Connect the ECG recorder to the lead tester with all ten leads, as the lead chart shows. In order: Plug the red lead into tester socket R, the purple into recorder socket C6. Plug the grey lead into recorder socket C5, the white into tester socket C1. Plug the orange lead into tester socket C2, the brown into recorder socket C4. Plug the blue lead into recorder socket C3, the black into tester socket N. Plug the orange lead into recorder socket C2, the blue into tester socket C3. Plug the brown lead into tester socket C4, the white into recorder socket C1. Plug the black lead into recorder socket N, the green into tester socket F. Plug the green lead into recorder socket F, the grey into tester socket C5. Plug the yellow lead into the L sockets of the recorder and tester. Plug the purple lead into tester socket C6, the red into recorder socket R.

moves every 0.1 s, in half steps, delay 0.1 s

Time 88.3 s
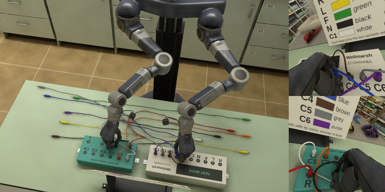C553 R470842435519597485443498418006t518532606i518563607m506543574r490541566l479539560e527788522 L544839420477597494474500596006t518469607i518438608m506457574r490460566l479461559e615783493

R499500504
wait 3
R498500499t500505500i501495500 L500498500t500495500i501505500
hold
R497500500 Li501505500
Rt500498500i500498500 Lt500502499i500501499
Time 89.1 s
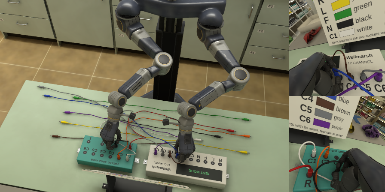C553 R470842435520597485443498418002t518534606i519559608m506543574r490541566l479539560e527788522 L544839419477597494474500596002t518466607i519441608m506456574r490460566l479461559e614783493

Rt501505497i501494497m500500499r500500499l500500499 Lt500494496i501508496m500500498r500500499l500500499
Rt501513492i502488492m500500497r500500497l501500497 Lt501486491i502514491m500500497r500500497l500500497
Rt502519489i503484489 Lt503480488i504518488m500500497
R499500502m500500497r500500497l501501497 Li503518488m500500497r500500497l501500497
R500504503t503520488i504483489m500500497r500500497l501500497 L499502504t503481489m500500497r500500497l501499498
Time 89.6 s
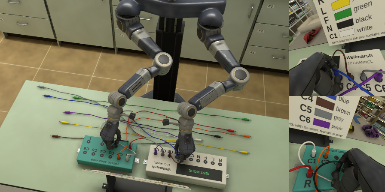C553 R470842434520597485443498418001t518535606i519557607m507543572r490541563l479539557e526789522 L544839419477597494474500596000t517465606i520443608m506456572r490460563l479461557e614783493

R499508504m500500497l500500498 L499508504t503481488i504519487m500500497r500500497l501499498
R499512504m500500497r500500497l500500498 L499512504m500500497r500500497l500500498
R499516504m500500497l500500498 L499516504
R499520504m500500497r500501497l500501498 L499518504m500500497r500499497l500500498
R500522503503498500500 L499520504
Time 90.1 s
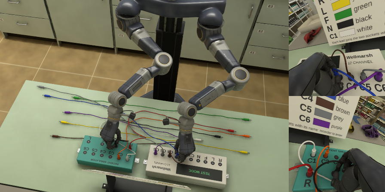C553 R470842435519597484443498418000t518535606i518557607m507544567r490540559l479539554e526789522 L544839420476597493474500596000t518465606i518443608m506456567r491460559l479460554e615784494

R500522503t501519489i504482489m500501497l500501498 L499522504i504519488m500500497l500499498
R500524503r499501498 L498524503m500499498r499499499
R500526503 L498526503
R500520503 L499520504
Rt502519489r500501499l500501500 L499518504m500499499r500499499l500499499
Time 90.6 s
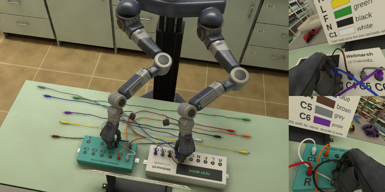C553 R470844435519597484444498417001t518535606i519557607m507545563r490542556l478541551e526790522 L544841420476597493474501596001t519465606i519443607m506455563r490459557l479459551e614785494

R500520503503500500500
hold
hold
R498510503t501510495i502490495 L498510503t501483490i503517489m500501501l500500501e497496498
R498504503t499500500i500499500 L499502502t500491495i502508495m500501505r500501504l501502502e498488496
R498502503t500498500i500501500 L499500502t499502500i499497499m500501508r500502508l501502505e497498498
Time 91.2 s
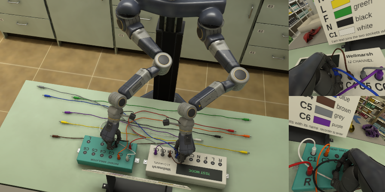C553 R470844435519597484444498417001t519535606i519557607m507545563r490543556l478542551e526790522 L544841420476597493473500596001t519465606i519443607m506455563r490458556l478458551e614784494

Rt500497500i500503500 Lt499506502i499492500m500499508l501502507e500500500
R496500505t500496500i499504500 L500498503t498507503i497491501m500500506l500501506
R495498506t500496501i499504500 L503494502t499505501m500500502r500500502
R493492509t500498500i500504500m500499502r500499502l500499501 L508490506t499501499i499499500m500501502r500500502
R486486514i500503500m500499506r500499504l501498503 L517486508t500499499i500501500
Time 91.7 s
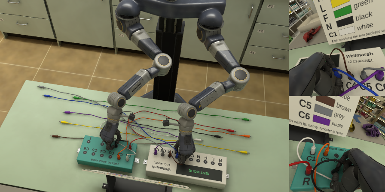C553 R469844435519597485444499417008t519530606i518561607m507545563r490543556l478542551e526790522 L545840420477597494473500596012t517472608i517434608m506456573r490460564l479461559e615783494

R469474526t499500500r500498507l501498505e495484491 L531478512
R451464540m500500506l500499503 L543470516
R438460553502498507500m500500506r500500502l500500502 L555464521501502493500
R429462558506494518500r500500502l500500502 L563464527501506486500
R423466562508492522500r500500502e483500489 L568468530500508480500e544464522
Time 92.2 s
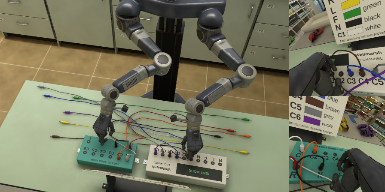C553 R459837444517598486444498417009t518530606i518564607m507543572r490541562l478539556e525788520 L555834423479598494474500597010t517471607i517435608m506456574r490460566l479461559e624781497

R424470565508492522500e481502488 L570472530500508474500
R424474565508492522500r500500502l501500502e477508487 L572476531501508473500
R422478566508492522500e473512486 L572478534500508474500
R421482565507494521500e468514485 L572482534501508476500
R422486566508494519500l500500501e466516486 L571486536500510477500
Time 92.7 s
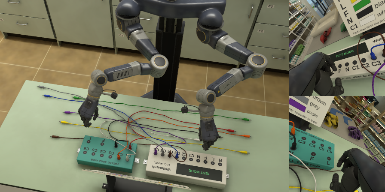C553 R438829461497600494452493413009t518530606i518564607m507543574r490541565l479539559e520789517 L575827431500600495482505598010t517471607i517435608m506456574r490460566l479461559e636771505

R421488568508494519500e458518485 L573490537500510477500
R421490568508494519500e456518485 L573492537501508476500
R421494568507494521500e453518486 L571496536501508476500
R421498568507494521500 L571500536500508477500
R421502568508494519500 L573504537500508477500
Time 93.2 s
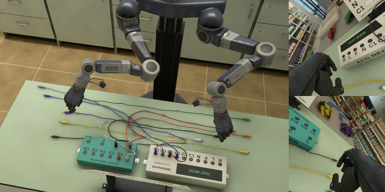C553 R416826479478598500458491410009t518530606i518564607m507543574r490541566l479539559e509794514 L596825440522597494492508599010t517471607i517435608m506456574r490460566l479461559e646764517

R422502566508494519500 L573508537499508476500
R422508566507492521500e441528497 L571514536499508476500e522486543
R422512566507492521500e440528501 L571518536500508474500e519486540
R422518566507494521500e441534507 L570524535501508473500e516494538
R424522565508492522500e443540514 L565530534501510473500e514502534
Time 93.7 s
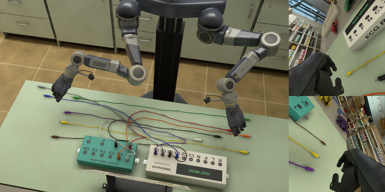C553 R395827497460592505466491406009t518530606i518564607m507543574r490541566l479539559e493801512 L617827449542590491502509600010t517471607i517435608m506456574r490460566l479461559e654760530

R426530564509492525500e447544522 L560538530501510473500e512508527
R428536563507492526500e455548528 L555544528499510472500e510518520
R431546558509492527500e463554537 L545550523498510473500e505528509
R440554550511490529500e475558544 L536552516500508474500
R456556537507492523500e489552543 L525548510499506482500
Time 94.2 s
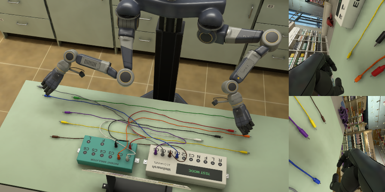C553 R374836514440580509476492403009t518530606i518564607m507543574r490541566l479539559e479814519 L634838456563576486513507599010t517471607i517435608m506456574r490460566l479461559e657764538

R471554523505496517500e497540536 L513542506
R484546510503498510500e503526525 L508534503500500497500
R493536505 L503526502
R498520503 L500514500
hold
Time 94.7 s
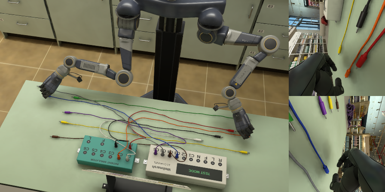C553 R366849520430571509481494402009t518530606i518564607m507543574r490541566l479539559e478823527 L638849457569570484517506598010t517471607i517435608m506456574r490460566l479461559e657771537

hold
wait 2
R500498500 L500498503
R501498498
L502498501
hold
